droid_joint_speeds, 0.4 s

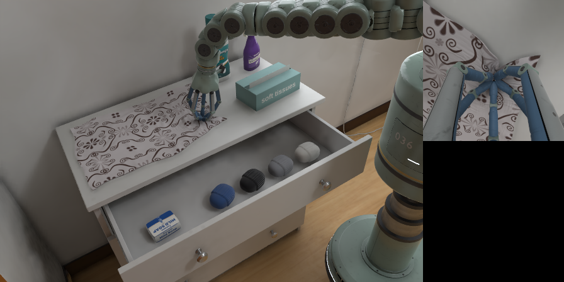R joints 52 32 -2 -1 0 25 -107, 485 -542 171, 13 -14 -98, 53 84 -5, 3, tips 0 -10 190, 10 -3 190, 5 6 189, -3 4 187, -6 -2 188. Torso joints 220. Camera 901 375 923, -33 -68 -65, -86 50 -9

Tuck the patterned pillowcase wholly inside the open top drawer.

[0.00, 0.01, 0.00, -0.01, 0.00, 0.01, 0.00, 0.68, 0.000, 0.027, -0.020, -0.035, 0.012, -0.033, -0.022, -0.030, -0.032, 0.020, -0.028, -0.029, 0.034, 0.012, -0.030, 0.000]
